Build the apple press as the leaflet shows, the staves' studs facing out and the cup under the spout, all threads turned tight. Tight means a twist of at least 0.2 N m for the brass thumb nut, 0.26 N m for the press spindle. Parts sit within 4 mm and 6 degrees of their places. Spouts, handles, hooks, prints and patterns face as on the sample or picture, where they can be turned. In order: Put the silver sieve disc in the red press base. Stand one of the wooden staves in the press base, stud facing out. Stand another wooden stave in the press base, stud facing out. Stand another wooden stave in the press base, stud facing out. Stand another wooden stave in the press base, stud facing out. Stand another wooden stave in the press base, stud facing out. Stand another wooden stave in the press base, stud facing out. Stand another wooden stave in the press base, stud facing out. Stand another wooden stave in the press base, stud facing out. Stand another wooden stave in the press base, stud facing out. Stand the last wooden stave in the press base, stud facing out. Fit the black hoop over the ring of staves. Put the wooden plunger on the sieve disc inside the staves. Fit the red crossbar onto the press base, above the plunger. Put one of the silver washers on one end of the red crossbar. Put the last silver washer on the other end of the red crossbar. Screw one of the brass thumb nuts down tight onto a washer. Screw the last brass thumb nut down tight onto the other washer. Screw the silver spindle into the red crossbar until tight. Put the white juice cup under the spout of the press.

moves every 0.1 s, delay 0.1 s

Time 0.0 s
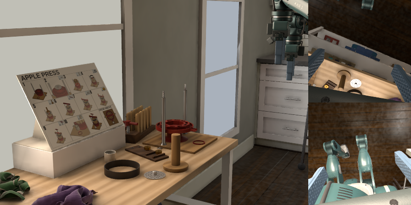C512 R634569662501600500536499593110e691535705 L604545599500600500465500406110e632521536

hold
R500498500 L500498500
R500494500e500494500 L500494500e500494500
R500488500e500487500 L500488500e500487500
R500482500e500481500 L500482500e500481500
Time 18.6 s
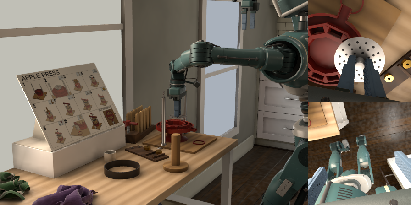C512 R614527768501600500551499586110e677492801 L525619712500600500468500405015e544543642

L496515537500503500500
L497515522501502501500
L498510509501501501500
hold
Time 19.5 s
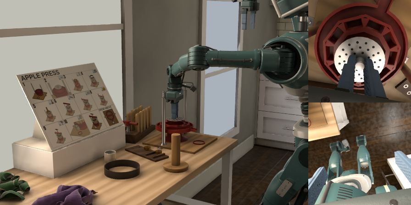C512 R614527768501600500551499586110e677493801 L523626728499600500464500407015e544549659

L500506498
L500506498
L500505499
L500506499
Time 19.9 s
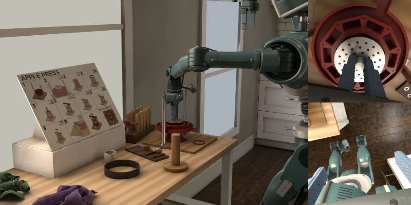C512 R614527768501600500551499586110e677493801 L524629727500600500464500407015e544551659

L500506500
L500506500
L500505500
L500506500
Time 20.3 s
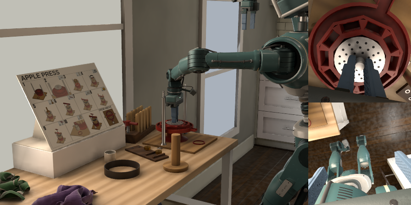C512 R614527768501600500551499586110e677493801 L524631727500600500464500407015e544551659

L500506500
L500506500
L500505500
L500505500
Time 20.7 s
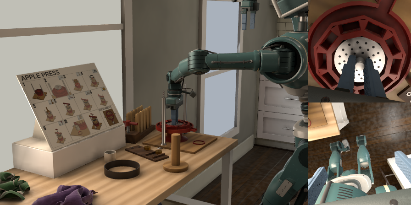C512 R614527768501600500551499586110e677493801 L523634727500600500464500407015e544553660

L500506500
L500506500
L500504500
L500500500
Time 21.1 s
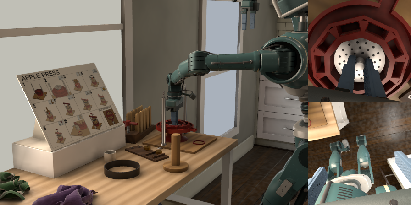C512 R614527768501600500551499586110e677493801 L523635727500600500464500407015e544554660

hold
hold
hold
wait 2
L500500500500500500513
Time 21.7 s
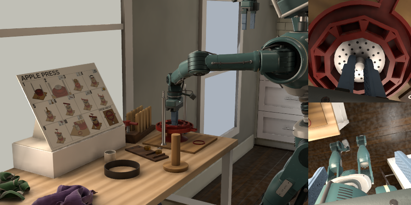C512 R614527768501600500551499586110e677493801 L523635727500600500464500407015e544554660

hold
hold
hold
hold
L500492499
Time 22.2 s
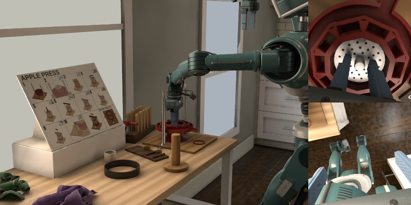C512 R614527768501600500551499586110e677493801 L523635727500600500464500407028e544554660

L500481498
L501470491500497500500
L503465481500493500500
L503463471500486500500
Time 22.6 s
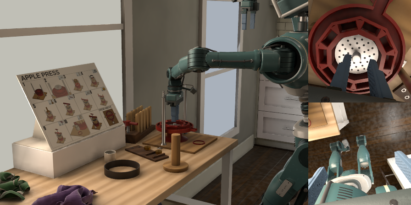C512 R614527769501600500551499586110e677493801 L524625723500600500468500405028e544548654

L504463466500479500500
L505465461500475499500
L505469457500474499496
L502474454499474500500
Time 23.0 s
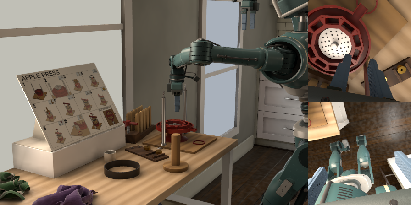C512 R614527768501600500551499586110e677493801 L526610708500600501501501400024e545541636

L497478453499474500500e512490458
L488481455499473500500e513493462
L479481457500473500500e513496467
L473481459499474499500e512497473
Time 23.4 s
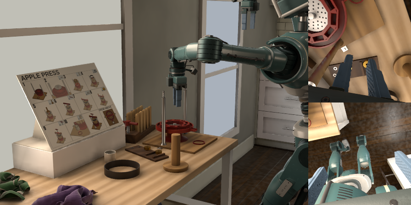C512 R614527768501600500551499586110e677493801 L523602691500600501534501406024e550538623

L471481459499475499500
L470481459499474500500
L470481459500474501500
L470481460500474500500
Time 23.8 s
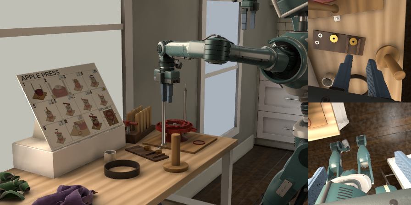C512 R614527768501600500551499586110e677493801 L512594673500600501566500425024e554537613

L471481460499475500500
L473483463499477500500
L476485467499479501500
L481487474500483501500e502493499
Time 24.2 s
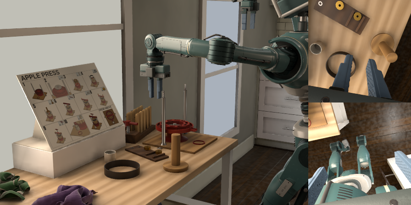C512 R614527768501600500551499586110e677493801 L499586655500600501590500456024e557537608

L486491482500488500500e501494501
L492494490500493500500
L497498496
hold
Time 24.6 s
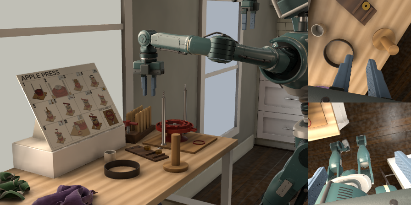C512 R614527768501600500551499586110e677493801 L495584650500600501594500467024e557536608

hold
hold
B500499500
B501495500
B503489500
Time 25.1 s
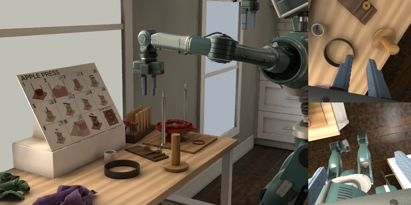C512 R614527769501600500551499586110e678493801 L496584650500600501594500467024e558536609

B504484500
B505479500
B505474500
B506470500
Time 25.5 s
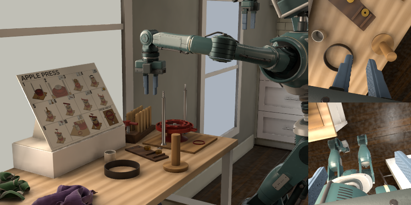C512 R616527777501600500551499586110e680493809 L498584659500600501594500467024e560536617

B507467500
B508465499
B509463499
B509462500
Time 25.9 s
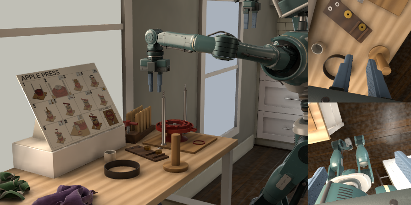C512 R621527791501600500551499586110e685493823 L503584673500600501594500467024e565536631

B509462500
B509462500
B508463500
B508465500
